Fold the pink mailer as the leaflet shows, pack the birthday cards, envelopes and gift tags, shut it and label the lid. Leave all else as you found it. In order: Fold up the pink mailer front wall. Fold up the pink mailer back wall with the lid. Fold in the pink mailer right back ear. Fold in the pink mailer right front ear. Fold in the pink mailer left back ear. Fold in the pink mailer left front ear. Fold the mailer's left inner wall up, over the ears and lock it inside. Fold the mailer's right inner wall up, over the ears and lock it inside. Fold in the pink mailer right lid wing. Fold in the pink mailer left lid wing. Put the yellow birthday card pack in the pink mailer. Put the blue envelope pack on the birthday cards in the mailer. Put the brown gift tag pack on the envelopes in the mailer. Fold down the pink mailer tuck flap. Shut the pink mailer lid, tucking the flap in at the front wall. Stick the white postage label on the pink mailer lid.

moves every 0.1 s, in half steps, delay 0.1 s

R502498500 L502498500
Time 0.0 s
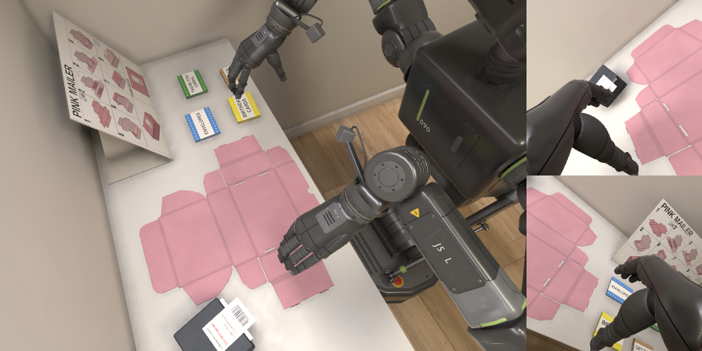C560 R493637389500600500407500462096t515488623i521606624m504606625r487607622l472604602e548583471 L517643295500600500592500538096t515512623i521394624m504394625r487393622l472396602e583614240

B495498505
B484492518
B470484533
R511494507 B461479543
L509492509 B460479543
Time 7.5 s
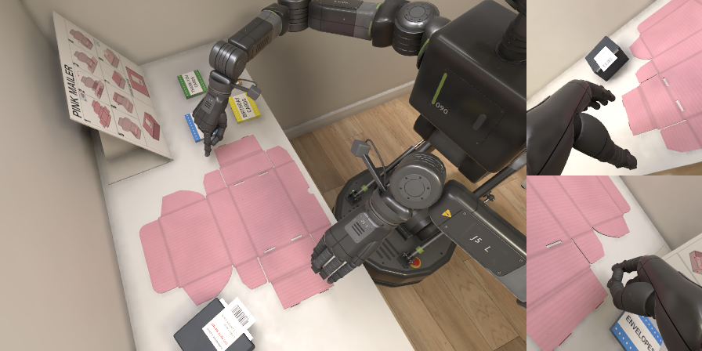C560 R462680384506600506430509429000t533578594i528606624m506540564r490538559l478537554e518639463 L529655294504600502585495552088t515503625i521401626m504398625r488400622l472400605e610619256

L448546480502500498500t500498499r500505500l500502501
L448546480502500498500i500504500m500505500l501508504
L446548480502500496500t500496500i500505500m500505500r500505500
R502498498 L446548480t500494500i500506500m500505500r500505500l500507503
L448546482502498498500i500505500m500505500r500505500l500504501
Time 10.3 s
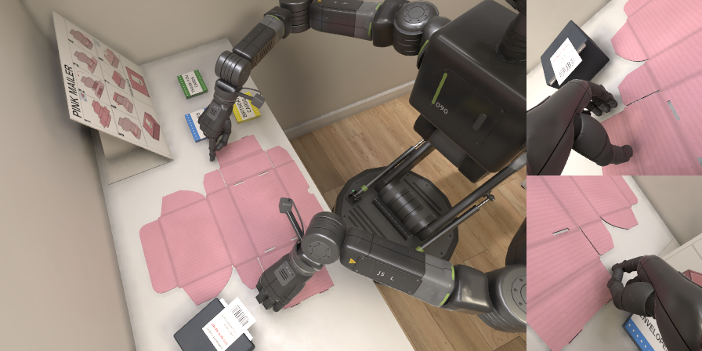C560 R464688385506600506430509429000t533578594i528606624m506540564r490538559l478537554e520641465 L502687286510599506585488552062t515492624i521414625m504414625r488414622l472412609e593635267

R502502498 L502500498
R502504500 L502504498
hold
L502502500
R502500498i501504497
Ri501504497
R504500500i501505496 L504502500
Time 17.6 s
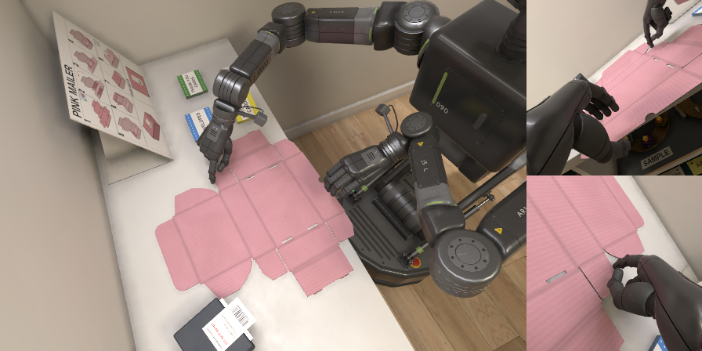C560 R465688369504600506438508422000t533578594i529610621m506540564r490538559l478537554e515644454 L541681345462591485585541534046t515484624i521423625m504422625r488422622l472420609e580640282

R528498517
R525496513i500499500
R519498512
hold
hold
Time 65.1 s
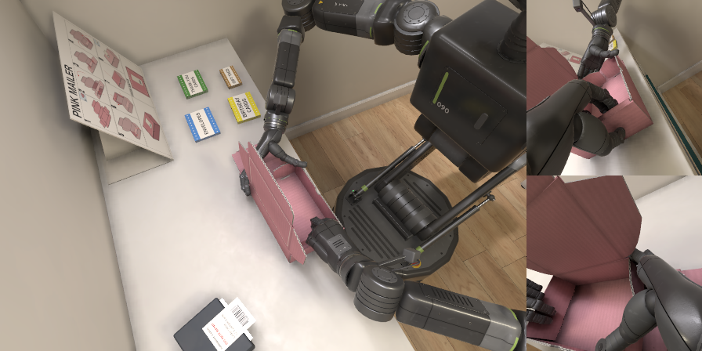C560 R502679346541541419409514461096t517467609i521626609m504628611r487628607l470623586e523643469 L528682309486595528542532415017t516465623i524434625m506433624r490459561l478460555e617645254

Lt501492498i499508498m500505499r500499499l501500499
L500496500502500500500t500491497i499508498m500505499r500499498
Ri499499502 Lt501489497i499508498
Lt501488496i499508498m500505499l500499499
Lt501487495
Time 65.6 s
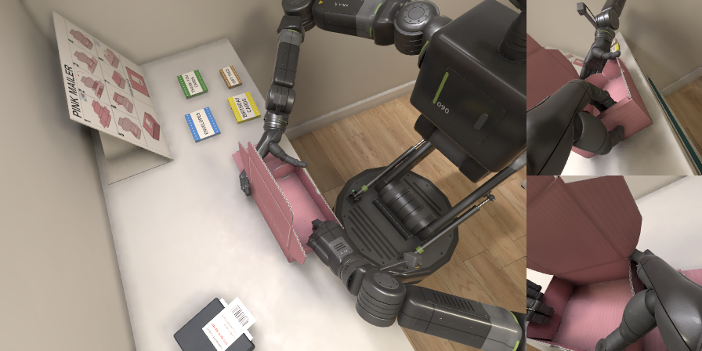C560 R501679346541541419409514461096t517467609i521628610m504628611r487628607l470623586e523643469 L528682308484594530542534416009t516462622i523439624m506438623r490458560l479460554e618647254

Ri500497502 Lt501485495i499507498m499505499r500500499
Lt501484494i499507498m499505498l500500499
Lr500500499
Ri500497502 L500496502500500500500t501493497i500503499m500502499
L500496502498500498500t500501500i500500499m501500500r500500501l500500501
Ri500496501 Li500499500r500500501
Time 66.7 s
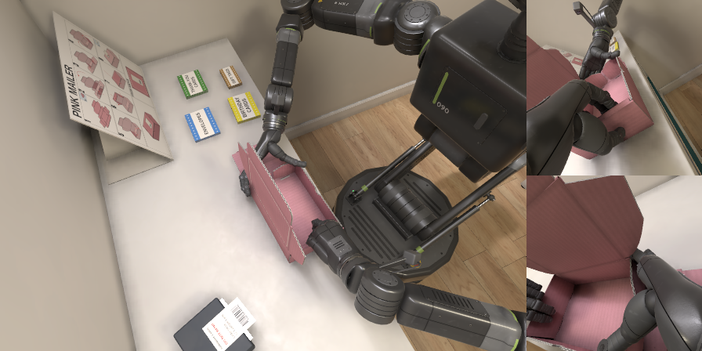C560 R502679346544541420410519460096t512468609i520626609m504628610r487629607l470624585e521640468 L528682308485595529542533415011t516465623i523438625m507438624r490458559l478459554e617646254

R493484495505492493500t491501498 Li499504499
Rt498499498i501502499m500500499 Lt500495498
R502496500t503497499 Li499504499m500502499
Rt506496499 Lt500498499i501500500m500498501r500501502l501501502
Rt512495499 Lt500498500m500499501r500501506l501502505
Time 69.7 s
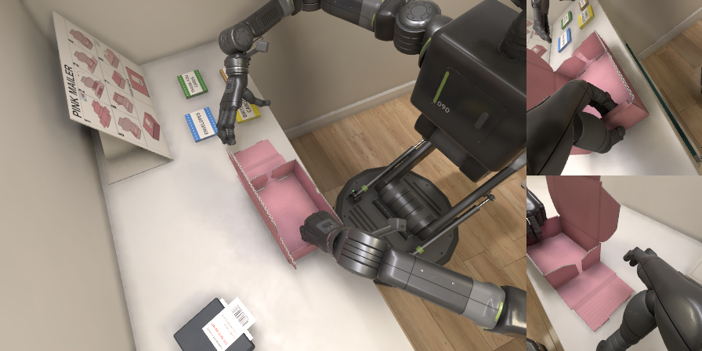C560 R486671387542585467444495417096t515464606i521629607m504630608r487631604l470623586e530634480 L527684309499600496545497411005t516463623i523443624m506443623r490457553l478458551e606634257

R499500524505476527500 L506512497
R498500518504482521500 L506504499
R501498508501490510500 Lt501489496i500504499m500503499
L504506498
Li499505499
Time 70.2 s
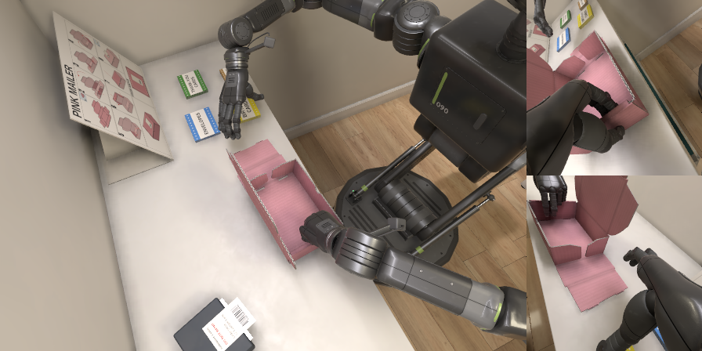C560 R485672392530592476461489409096t515464606i521629607m504630608r487631604l470623586e532633482 L527684309501600496545496411005t516462623i523442624m506442624r490457554l478458551e606634257

hold
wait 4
L502512502502498498500
L501520506502496498500
R502500498 L502524504502496498500
L502530502t501487496
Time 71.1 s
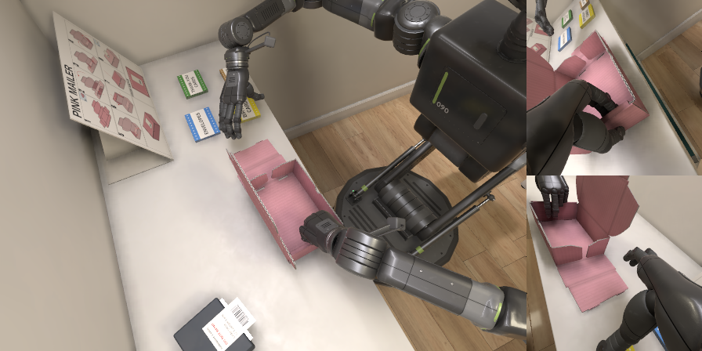C560 R485672392530592476461489409096t515464606i521629607m504630608r487631604l470623586e532633482 L527684309500600496546497411005t516464623i523443624m506443623r490457554l478458551e606634257

L504534502
R500498498 L504536500
L504540500
hold
L504540500
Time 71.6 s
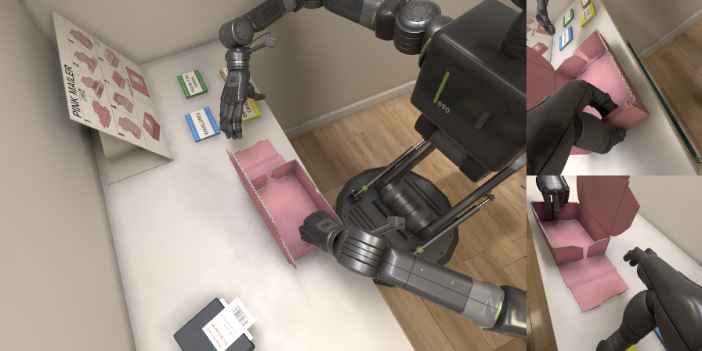C560 R486672392530592476461489409096t515464606i521629607m504630608r487631604l470623586e532633482 L527685309499600496547497412005t516465624i522445624m506444623r490457553l478458551e606635257

Le498510502
hold
L504520498
hold
hold
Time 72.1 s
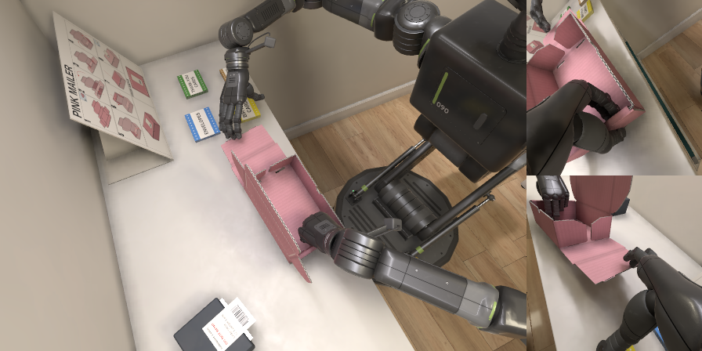C560 R485672392530592476461489409096t515464606i521629607m504630608r487631604l470623586e532633482 L527687310500600496547496412005t516465624i522445624m506445623r490457554l478458551e606635258

R483490504499486508500
R467482510498472514500
R460478511496466518500
R462478512494468517500e475500471
R466488512492470519500e482498478
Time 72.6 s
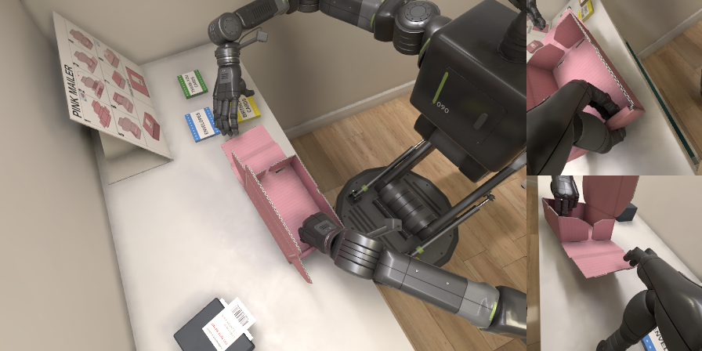C560 R480669395526594479477485404096t515464606i521629607m504630608r487631604l470623586e528634478 L527687310500600496547497412005t516465624i522445624m506445623r490457554l478458551e606635258

R468498512489472521500
R476510513487474523500
R480518514483476522500
R482522514481478524500
R482520512481480522500
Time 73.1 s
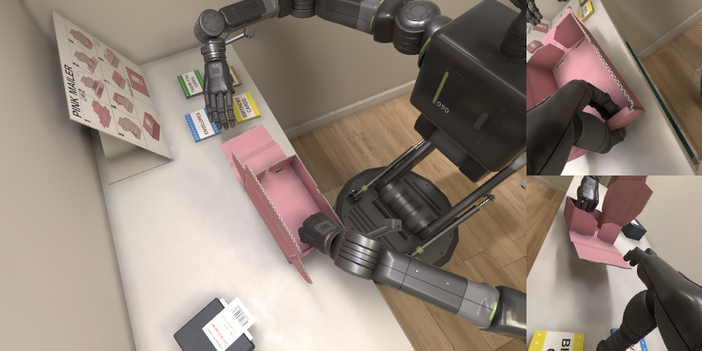C560 R471670398513596474506473404096t515464606i521629607m504630608r487631604l470623586e525636474 L527687310500600496547497412005t516465624i522445624m506445623r490457554l478458551e606635258

R489512507488488515500
hold
hold
hold
Rt505503502i500501500
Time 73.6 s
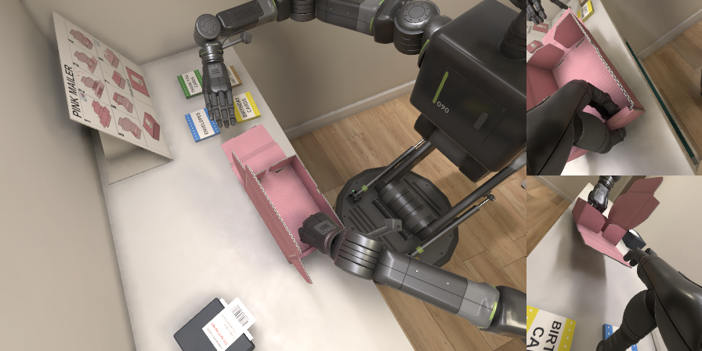C560 R469673400506594466518466408096t515464606i521629607m504630608r487631604l470623586e525638474 L527687310500600497547497412005t516465624i522445624m506445623r490457554l478458551e606635258

Rt533524511i502505498m500504501r500501500l499502498
Rt559556505i504509494m500512500r499505499l498502498
Rt561587486i505511492m500516498r497507498l495501498
Rt527601465i503507495m500517494r496510495l492500499
Rt487587460i502504497m500510495r497506497l492500499
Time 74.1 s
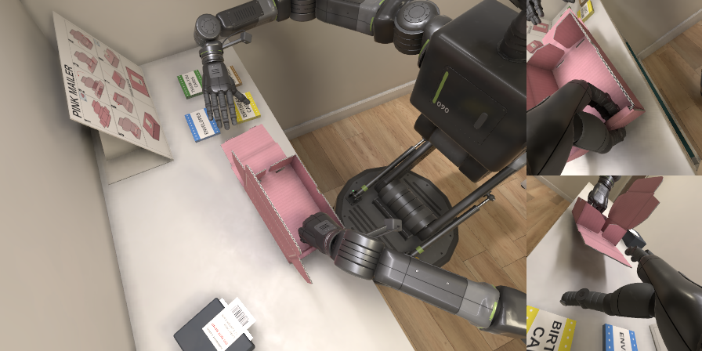C560 R469673400506594466518466408095t584533606i526641599m504646607r485638602l466624585e525638474 L527687310500600497547497412005t516465624i522445624m506445623r490457554l478458551e606635258

Rt469553475i501502498l495500499
Rt479520493i501500500m500499501r499500500
Rt491500507i501493508m500478516r500490508l499500500
Rt491490514i502482516m501421520r503445521l502478515
Rt483483517i502478517m501394481r506403495l511435512
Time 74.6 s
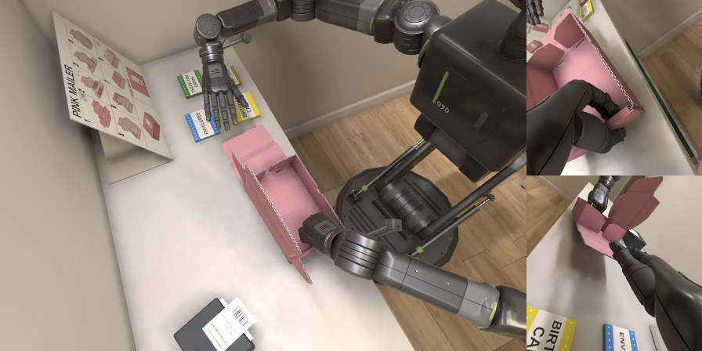C560 R469673400506594466518466408016t559598581i528635606m504621622r484624612l461617592e525638474 L527687310500600497547497412005t516465624i522445624m506445623r490457554l478458551e606635258

Rt476483514i501475515m501418444r506412454l517419479
Rt481486509i500485507m501466448r503453444l512444452
Rt489493503i500494502r501491466l507482459
Rt497497499i500496500m500500493r501500490l503499484
Rt499498499i501503498m500501495r500501494l501501495
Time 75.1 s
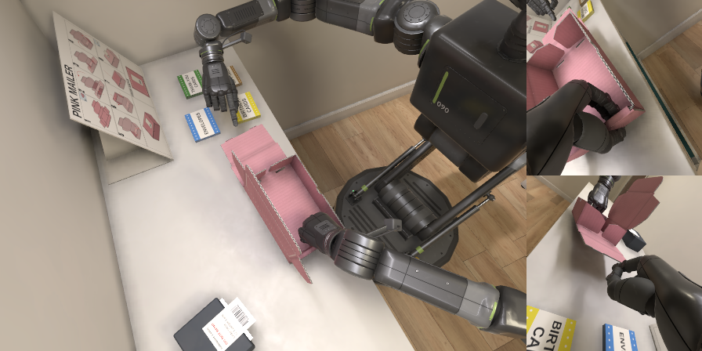C560 R469673400506594466518466408000t533580595i528607624m506539569r490537564l477537558e525638474 L527687310500600497547497412005t516465624i522445624m506445623r490457554l478458551e606635258

R504510496496496500500i501504497m500501496r500501495l501501497 Lt502478492i499506498m500504499
R507532489486488496500 Lt503472488i499509497m499507497
R512550481479484493500i501505497l500500499 Lt503471487i499510496
R513554479477484493500 Lm499508496
R515542476481486494500
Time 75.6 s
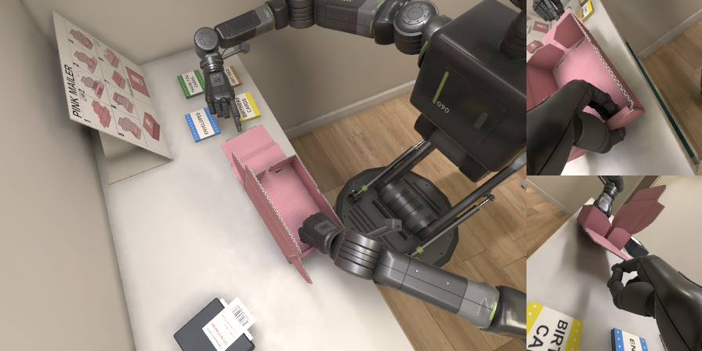C560 R470680397512589457524455414000t533578595i528606624m506540564r490538559l478538555e524642471 L527687310500600496547497412004t516465624i523445624m505445623r490457554l478458551e606635258

R518526468486488496500i500504497
R523514462490490497500i500504497 L504514500495498493500
R525506463492492497500i500504497 L502512504485498488500
R530496469492492497500 L499508508478498485500
R537482474490492497500i501504497e507518505 L499504510474496483500
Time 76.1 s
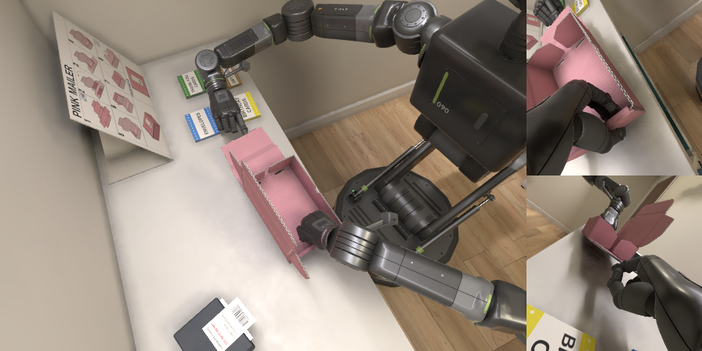C560 R476686388519583448531445422000t533578595i528606624m506540564r490538559l478538555e522649466 L527688310505599489547488413004t516465624i523445623m505445622r490457554l478458551e604633259

R542468473492494497500i501504497e511512511 L499502508479498487500
R546454467i501505496e510498515
R549450458i501506495e506488515 L502502502498498498500
R550458450i501506495 L504502500
R545470445i501506496
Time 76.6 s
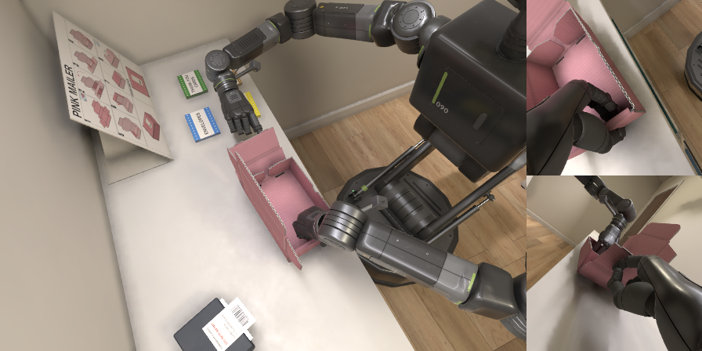C560 R487677379522581446533441426000t533578595i528607622m506540564r490538559l478538555e524649469 L526688311512597477547474416004t516465624i523445624m505445623r490457555l478458551e598628263

R539482444500498500500
R535490446500496500500i502506497 L502502500
R531496445500492500500i502506497
R523498458500492500500i501501500
R513500477i500499501
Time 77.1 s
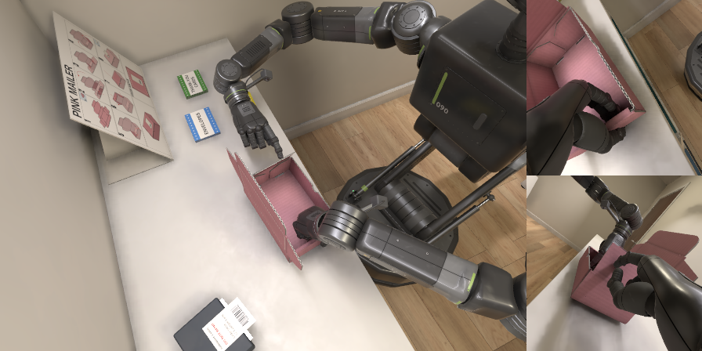C560 R495673364525581447535441427000t533578595i530613618m506540564r490538559l478538555e522651465 L526688311512597477547474416004t516465624i523445624m505445623r490457555l478458551e597628263

Ri499498502
hold
hold
Rt500498502i499499501
Rt499485515i498497503m500499512r500500501
Rt493453530i497496503m499511540r500500502l501500501
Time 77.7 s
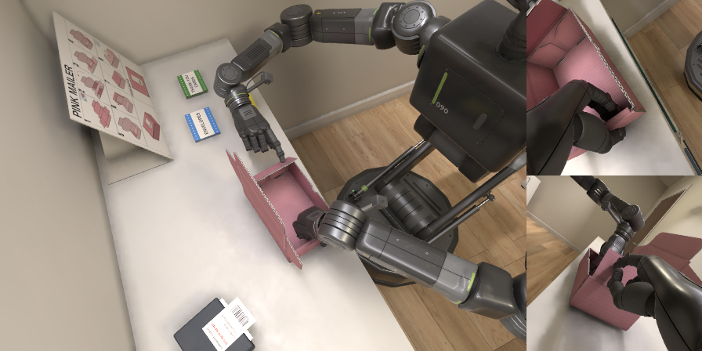C560 R496673363526581447536441428000t533578595i529610621m506540564r490538559l478538555e521651463 L526688311512597477547474416004t516465624i523445624m505445623r490457555l478458551e597628263

Rt487427528i496496503m500541557r500501505l501500502
Rt486430513i497499501m500564545l501501504
Rt488454499m501555520
Rt493478495i499501500
Rt497491497i499501500m501511499r500501501
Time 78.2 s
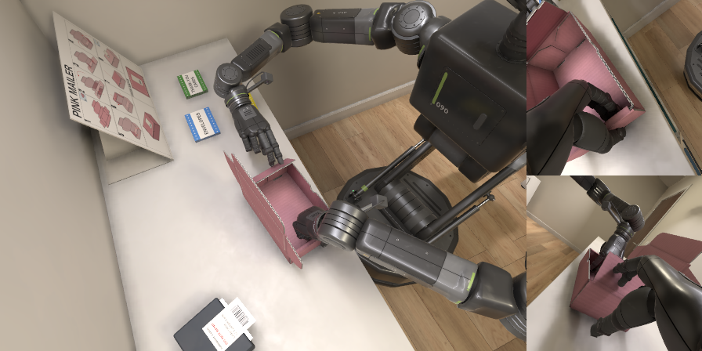C560 R496673363526581447536441428093t517494625i524606624m506598626r490539564l479538558e521651463 L526688311512596477547474416004t516465624i523445624m505445622r490457555l478458551e597628263

Rm501509499r500501501l500501501
Rm501509499r500501501
Rm500508499r500501501l500500501
R504500498t500502501i500497501m500504499r500501501 L502502500500500500500
R505500495 L502504502495498495500
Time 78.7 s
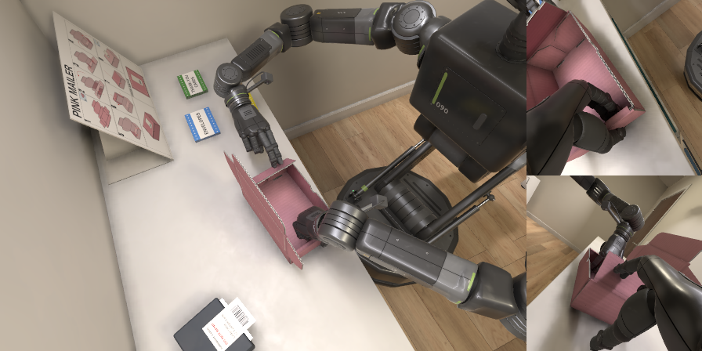C560 R496673363526581447536441428096t515488623i524606624m506606625r490540565l478539560e521651463 L526688311512596477547474416004t516465624i523445624m505445622r490457555l478458551e597628263

R507498491t500505501i500499500m501500500r500500501 L504506504487496490500
R507496489502498502500i500497501m500499501 L504506502489496493500
R507496489504498502500t500508502i500497501m500496501r500500499l501500499
R507496489t500516503i500491502m500491501r500500497l501500497 L504506500498498498500
R505496489t500522502i499489502m500489500e495492493
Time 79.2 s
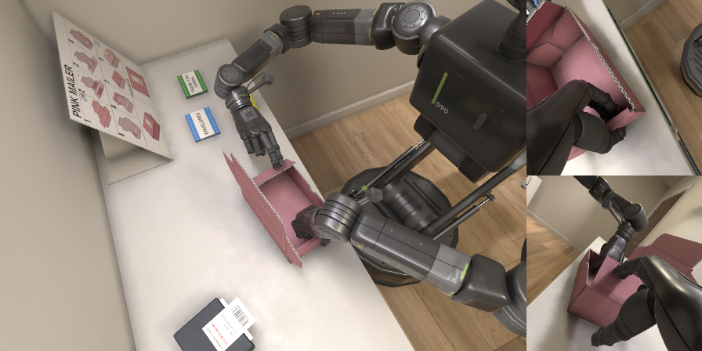C560 R497673361525582448537442427091t515496625i524601626m507602626r490540565l479539559e520651462 L526688311516594471548467419004t516465624i523445623m505445622r490457556l478458551e595626265

R505496489502498502500t500522501i499490502m500489501r500500497l501500497
R505498491t501519499i499489501m500490500r500500497l501500497
R507498489504500500500t501513498i500490500m500492500r500500497
R507498489504500500500t500485498i501496498m500499500r500500502l500500502
R507500489t499482498i501501497m500500499 Lt502471488i498510496
